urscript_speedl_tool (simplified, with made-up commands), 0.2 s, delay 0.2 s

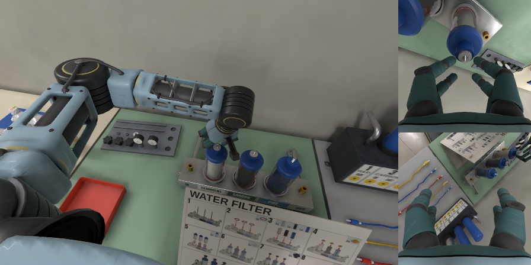R 529 253 31, -37 88 31, -59 -48 65, 112, tips 19 -66 131, 19 66 131, -19 66 131, -19 -66 131. L 52 459 359, -11 93 36, -96 0 -30, 29, tips 18 23 131, 19 -23 131, -19 -22 131, -19 22 131. Base. Head 25 50. Camera 1507, 0 76 64, 100 0 0

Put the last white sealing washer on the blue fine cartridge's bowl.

right: speedl(in_tool([0.000, 0.000, 0.000, 0.00, 0.00, 0.00]), a=5)
right: rq_move(0)
right: set_thumb([0.000, 0.000, 0.000])
right: set_index([0.000, 0.000, 0.000])
right: set_middle([0.000, 0.000, 0.000])
right: set_ring([0.000, 0.000, 0.000])
left: speedl(in_tool([-0.068, 0.020, -0.099, 0.01, 0.00, 0.02]), a=5)
left: rq_move(180)
left: set_thumb([0.000, 0.005, 0.000])
left: set_index([0.000, -0.005, 0.000])
left: set_middle([0.000, -0.007, 0.000])
left: set_ring([0.000, 0.007, -0.001])
set_base([0.000, 0.000, 0.00])
set_head([0.00, 0.00])
